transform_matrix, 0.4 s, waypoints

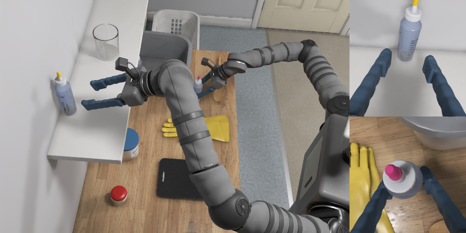R 599 -312 89, 56 17 -81, 28 -96 0, 40. L 766 197 552, 87 16 -47, 18 -98 -1, 55. Camera 368 724 1317, 18 -57 -80, -93 -36 5
right matrix: 0.776 0.284 0.563 0.599 0.230 -0.959 0.167 -0.312 0.588 0.000 -0.809 0.089; gripper: 0.040
left matrix: 0.468 0.177 0.866 0.766 0.079 -0.984 0.159 0.197 0.880 -0.006 -0.475 0.552; gripper: 0.055

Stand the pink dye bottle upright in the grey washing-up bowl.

right matrix: 0.785 0.234 0.573 0.609 0.188 -0.972 0.139 -0.322 0.590 -0.002 -0.807 0.213; gripper: 0.036
